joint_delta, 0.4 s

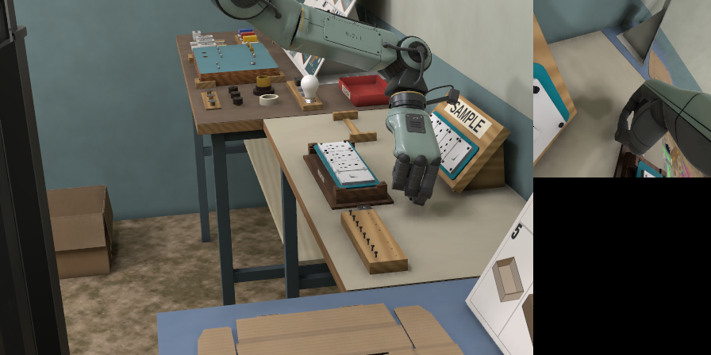R joints -19 35 34 -35 -86 102, 623 64 13, -17 -3 -98, 20 -98 0, 0, tips 22 49 129, 25 63 131, 9 54 78, -13 50 69. Torso joints 794. Base. Camera 528 -1388 619, -10 93 -36, 99 9 -4

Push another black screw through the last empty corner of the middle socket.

R513450573480547482500t500503499i500497498m500500500r500500500 B500500500
